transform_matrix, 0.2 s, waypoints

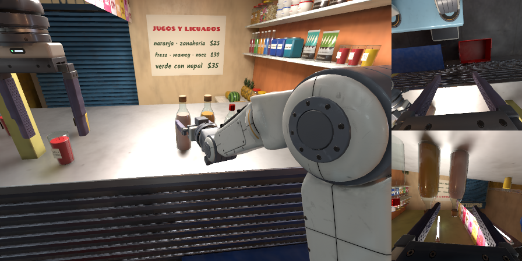R 862 -54 166, 97 22 -11, -22 97 0, 80. L 574 204 279, 0 0 -100, 0 100 0, 80. Camera 252 -10 416, 90 -9 -42, -10 -99 0
right matrix: -0.112 -0.224 0.968 0.862 -0.023 0.975 0.223 -0.054 -0.993 0.002 -0.114 0.166; gripper: 0.080
left matrix: -1.000 0.000 0.000 0.574 0.000 1.000 0.001 0.204 0.000 0.001 -1.000 0.279; gripper: 0.080

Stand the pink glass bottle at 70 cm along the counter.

right matrix: -0.114 -0.224 0.968 0.849 -0.023 0.974 0.223 -0.057 -0.993 0.003 -0.116 0.172
